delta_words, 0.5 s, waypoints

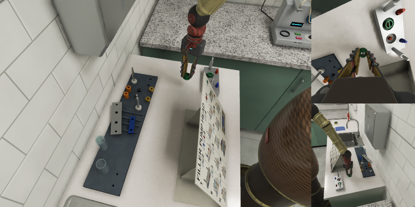R 144 691 689, -4 100 -7, 87 0 -50, 23. Base. Camera 779, -1 81 59, 100 1 0

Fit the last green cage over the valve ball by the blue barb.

R right 75 up 1 near 10 tipnear 4 ccw 21 tipleft 1 close 6 B500499500
